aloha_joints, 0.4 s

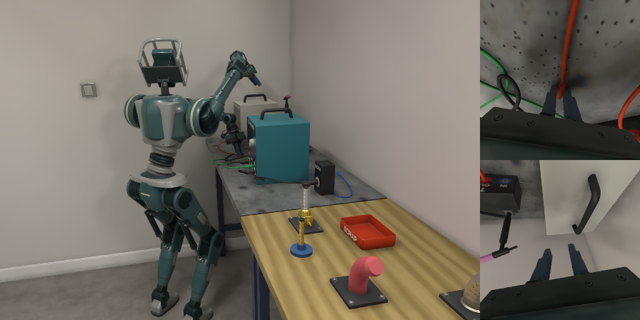R joints 132 7 -124 54 102 -79 67, 651 -147 1250, 58 -30 -76, 47 88 1, 33. L joints 86 -7 -100 81 97 -57 -24, 357 -206 896, -13 -40 -91, 95 -31 0, 14. Torso joints 384. Base. Camera -1260 -1293 1487, 79 53 -30, 55 -83 -3
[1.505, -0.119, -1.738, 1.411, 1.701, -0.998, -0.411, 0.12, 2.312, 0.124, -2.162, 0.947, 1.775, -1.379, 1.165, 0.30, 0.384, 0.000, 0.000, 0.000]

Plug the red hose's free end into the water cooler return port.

[1.526, -0.107, -1.716, 1.431, 1.714, -1.019, -0.402, 0.00, 2.288, 0.104, -2.161, 0.904, 1.770, -1.368, 1.202, 0.50, 0.384, 0.000, 0.000, 0.000]
